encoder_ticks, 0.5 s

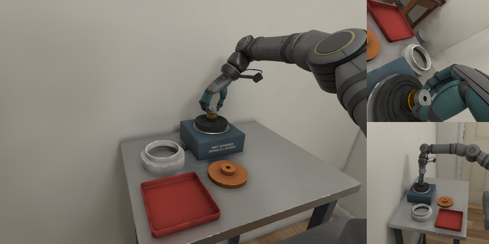R joints 35 66 53 43 -9 84 -105, 592 -49 136, 16 2 -99, -11 99 0, 25, tips 14 21 104, 18 58 105, 4 58 105. Torso joints 580. Base. Camera 25 270 374, 85 -33 -41, -35 -94 2
2450,2802,2650,2541,1945,3004,851,25,14,21,104,18,58,105,4,58,105,580,0,0,2048

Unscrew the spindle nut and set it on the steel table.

2540,2513,2520,2999,2058,2465,1504,32,13,17,104,18,62,105,4,62,105,580,0,0,2048
